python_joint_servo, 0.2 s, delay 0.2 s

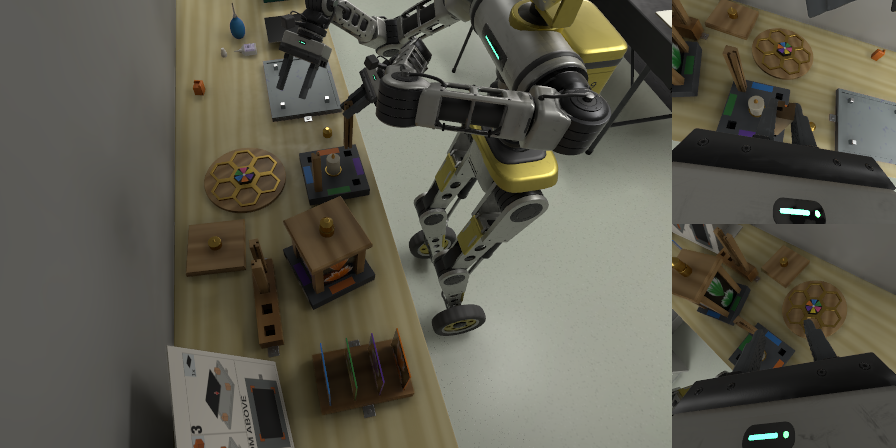R joints 35 27 -14 109 -122 90 -16, 515 -147 257, 46 54 -71, 77 -64 0, 54. L joints 92 -17 -110 101 -134 98 125, 383 -122 195, 77 4 -64, 5 -100 0, 20. Torso joints 474. Base. Camera 543 707 972, -8 -53 -84, -99 16 -1
right.servo_j([0.614, 0.478, -0.248, 1.902, -2.128, 1.564, -0.274])
right.gripper.move(0.054)
left.servo_j([1.601, -0.289, -1.916, 1.759, -2.345, 1.713, 2.181])
left.gripper.move(0.020)
torso.move(0.474)
base.move(0.000, 0.000, 0.000)

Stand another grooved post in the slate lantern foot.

left.servo_j([1.582, -0.294, -1.938, 1.748, -2.360, 1.702, 2.191])
left.gripper.move(0.000)
